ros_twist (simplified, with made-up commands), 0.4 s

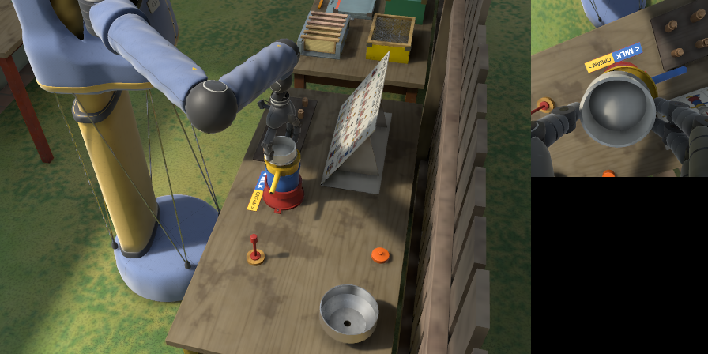R 572 -270 240, 0 -1 -100, 55 83 0, 94, tips 0 -62 177, 15 55 178, -15 53 178. Base. Camera 699 -1681 1507, -9 70 -71, 99 9 -4

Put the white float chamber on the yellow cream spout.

twist: {linear: {x: 0.008, y: 0.021, z: -0.024}, angular: {x: -0.01, y: 0.01, z: 0.02}}
gripper: {position: 0.079}
thumb: {thumb_x: 0.000, thumb_y: 0.000, thumb_z: 0.000}
index: {index_x: 0.000, index_y: 0.000, index_z: 0.000}
middle: {middle_x: 0.000, middle_y: 0.000, middle_z: 0.000}
cmd_vel: {linear: {x: 0.000, y: 0.000}, angular: {z: 0.000}}
